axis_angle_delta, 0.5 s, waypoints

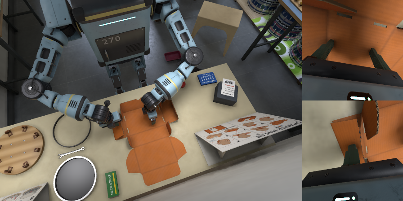R 443 -165 885, 1 18 -98, 1 98 18, 0. L 442 42 855, 0 0 -100, 100 -1 0, 100. Base. Camera 787 -60 1873, -39 12 -91, 32 95 -1

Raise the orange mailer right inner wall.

right position: 0.1 -0.5 -0.9; rotation: 1.00 0.07 0.01 1.9
left position: -0.1 0.1 -1.5; rotation: 0.02 -0.79 0.62 0.4; gripper: 10.0
base: 0.0 0.0 0.0
